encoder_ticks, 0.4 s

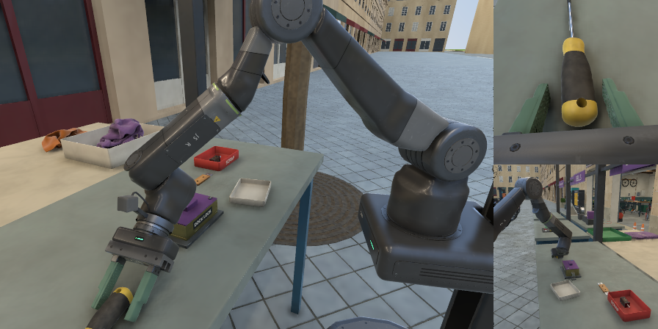R joints -18 61 68 75 49 65, 629 342 15, 13 81 -57, 99 -16 0, 55. Torso joints 478. Base. Camera 364 643 404, 16 -91 -38, -99 -17 0
1838,2744,2822,2897,2602,2790,55,478,0,0,2048

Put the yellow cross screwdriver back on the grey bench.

1834,2728,2826,2883,2604,2808,55,478,0,0,2048
